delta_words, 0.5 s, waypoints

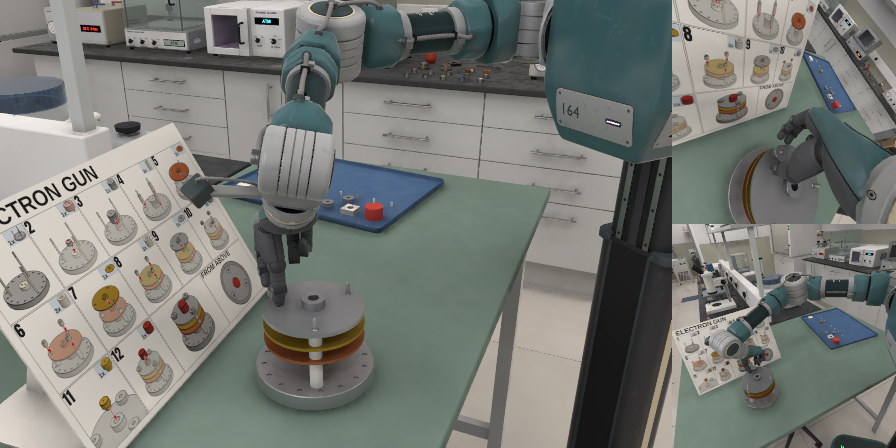R -81 405 713, 0 100 -1, -24 1 97, 34, tips 15 22 125, 23 71 126, 6 71 125, -10 41 66, -21 39 60. Base. Camera 523, 0 41 91, 100 1 0

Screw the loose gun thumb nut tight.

R right 2 down 4 near 4 ccw 26 close 3t500502500i501499500m499500500r500500500l500500500 B500500500
